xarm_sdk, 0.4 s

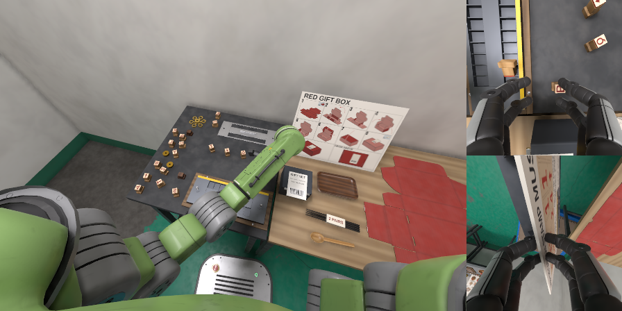R -17 -673 1117, -10 -36 -93, 98 14 -16, 0, tips 19 -7 145, 18 7 146, -18 7 146, -18 -6 146. L 478 -50 905, 6 24 -97, 98 -18 1, 43, tips 18 29 146, 18 -30 147, -18 -28 146, -18 28 146. Base. Head 8 55. Camera 103 6 1559, 57 8 -82, 14 -99 0
right.set_servo_cartesian([-17.4, -672.6, 1116.9, -170.3, 19.7, 101.2])
right.set_gripper_position(0)
right.move_thumb(18.8, -6.7, 145.5)
right.move_index(18.4, 7.1, 145.9)
right.move_middle(-18.4, 7.3, 145.9)
right.move_ring(-18.4, -6.3, 145.7)
left.set_servo_cartesian([478.4, -50.2, 905.1, 179.3, -14.4, 79.7])
left.set_gripper_position(290)
left.move_thumb(18.2, 29.3, 146.4)
left.move_index(18.4, -29.7, 146.7)
left.move_middle(-18.4, -28.0, 146.3)
left.move_ring(-18.4, 28.2, 146.3)
base.move(0.0, 0.0, 0.0)
head.move(8.0, 54.9)

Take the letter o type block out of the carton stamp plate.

right.set_servo_cartesian([-17.4, -671.9, 1118.8, -170.0, 19.8, 101.3])
right.set_gripper_position(4)
right.move_thumb(19.0, 16.3, 131.5)
right.move_index(19.4, -28.9, 120.9)
right.move_middle(-17.4, -27.7, 123.0)
right.move_ring(-18.4, 30.8, 116.7)
left.set_servo_cartesian([442.5, -19.5, 909.4, 179.4, -29.1, 77.4])
left.set_gripper_position(288)
left.move_thumb(18.2, 28.8, 146.4)
left.move_index(18.4, -29.1, 146.7)
left.move_middle(-18.4, -28.7, 146.3)
left.move_ring(-18.4, 28.9, 146.2)
